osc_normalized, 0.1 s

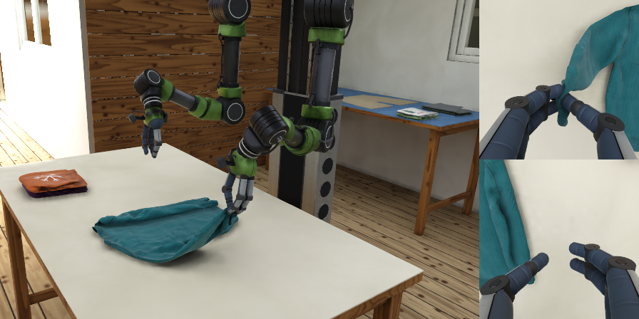R 427 -206 173, 9 -1 -100, -18 -98 -1, 26, tips 0 -22 145, 12 21 146, -12 21 146. L 486 281 148, 27 5 -96, -9 -99 -7, 0, tips 0 9 145, 12 -2 147, -12 -3 146. Base. Camera 1194 1069 609, -65 -70 -30, -74 67 3

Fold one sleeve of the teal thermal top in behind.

[0.000, 0.000, 0.000, 0.000, 0.000, 0.000, 0.58, 0.000, 0.000, 0.000, 0.000, 0.000, 0.000, 0.000, 0.000, 0.000, -0.021, -0.067, 0.034, -0.010, 0.005, 0.023, 1.00, 0.000, 0.000, 0.000, 0.000, 0.000, 0.000, 0.000, 0.000, 0.000, 0.000, 0.000, 0.000]
